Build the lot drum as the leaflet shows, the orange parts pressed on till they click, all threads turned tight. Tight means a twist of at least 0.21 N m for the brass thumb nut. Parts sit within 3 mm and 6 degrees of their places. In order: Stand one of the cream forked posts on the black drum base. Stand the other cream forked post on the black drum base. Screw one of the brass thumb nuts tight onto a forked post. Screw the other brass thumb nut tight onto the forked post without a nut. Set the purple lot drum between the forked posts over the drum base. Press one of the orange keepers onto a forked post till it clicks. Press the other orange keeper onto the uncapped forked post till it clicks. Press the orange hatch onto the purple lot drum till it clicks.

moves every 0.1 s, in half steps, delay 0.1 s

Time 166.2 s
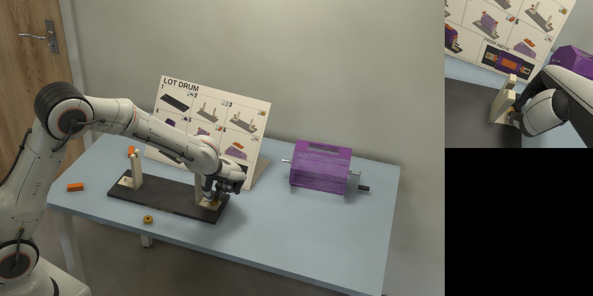C535 R496764556487599505563504577000t528553675i523580675m510564590r485560581l469559573e419640477

R497488499500496500500t495482503i498517503m499499508r500499505l501497509
R497494499502478499500t498487502i499511502m500500504r500500503
R500498500504458498500m500500503r500500503
R500500500506448499500m500500503l500500502
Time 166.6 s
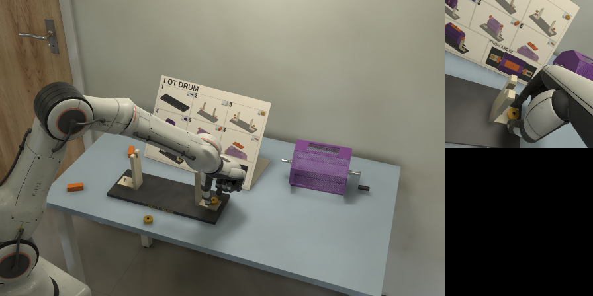C535 R496763556487599504554503584021t521537677i522596678m509563600r486558589l470555583e419640477

R498502501504438500500m500500503r500500503
R498504501503426501500m500500503r500500503
R500510500501442502500
R501514497r500499502
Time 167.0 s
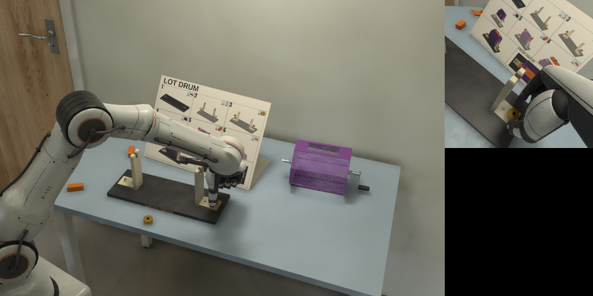C535 R496763557488599500510501600022t521536677i522597678m509562604r486558593l469555585e428646479

R497512499502496504500t500501500
R497504499
hold
hold
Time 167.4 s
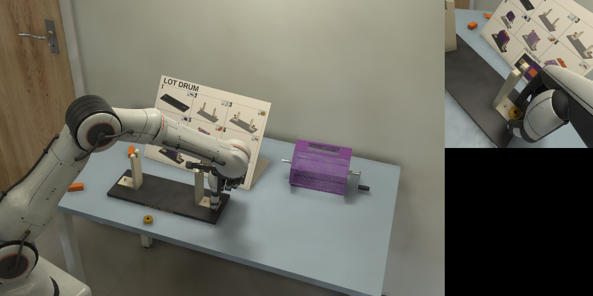C535 R496766557486599500504501600021t521537677i522597678m509562605r486557594l469555585e432649480

hold
hold
hold
R499500498
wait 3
R497498499499498498500t500504500i500495500
R496498500t500510500i500490500
